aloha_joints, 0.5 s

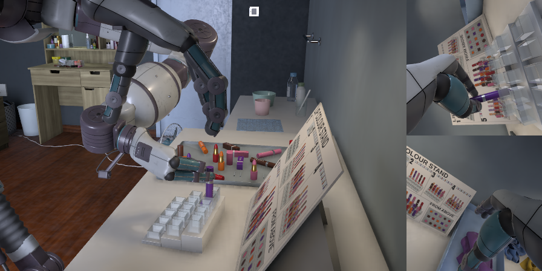R joints 112 75 -80 129 -116 75 -123, 622 -309 332, 0 0 -100, 100 0 0, 119, tips 21 -14 152, 30 130 154, 6 130 155. L joints 99 25 -118 126 -14 -102 38, 608 6 123, 76 54 -35, -60 80 -7, 2, tips 22 -41 154, 24 -72 155, 9 -55 84. Torso joints 475. Base. Camera 793 -796 462, -22 93 -30, 97 23 0
[1.722, 0.430, -2.066, 2.202, -0.245, -1.779, 0.666, 0.02, 0.022, -0.041, 0.154, 0.024, -0.072, 0.155, 0.009, -0.055, 0.084, 1.955, 1.306, -1.404, 2.249, -2.020, 1.311, -2.155, 1.00, 0.021, -0.014, 0.152, 0.030, 0.130, 0.154, 0.006, 0.130, 0.155, 0.475, 0.000, 0.000, 0.000]

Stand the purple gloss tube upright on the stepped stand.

[1.722, 0.430, -2.065, 2.202, -0.244, -1.779, 0.666, 0.03, 0.022, -0.040, 0.154, 0.024, -0.073, 0.155, 0.009, -0.055, 0.084, 1.954, 1.306, -1.404, 2.249, -2.020, 1.311, -2.155, 1.00, 0.021, -0.014, 0.152, 0.030, 0.130, 0.154, 0.006, 0.130, 0.155, 0.475, 0.000, 0.000, 0.000]
